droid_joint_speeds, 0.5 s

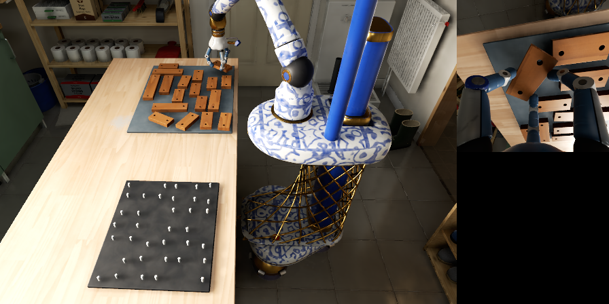R joints 54 37 1 93 -1 50 -104, 358 -406 59, 0 0 -100, 63 78 0, 56, tips 0 -39 147, 29 19 146, -29 19 146. Torso joints 565. Base. Camera 273 1036 822, 3 -73 -68, -100 -2 -1

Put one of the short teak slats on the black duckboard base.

[-0.27, -0.38, 0.08, 0.60, -0.04, -0.24, 0.20, 0.71, 0.000, -0.002, 0.002, 0.002, -0.003, 0.002, -0.001, -0.003, 0.002, 0.000, 0.000, 0.000, 0.000]
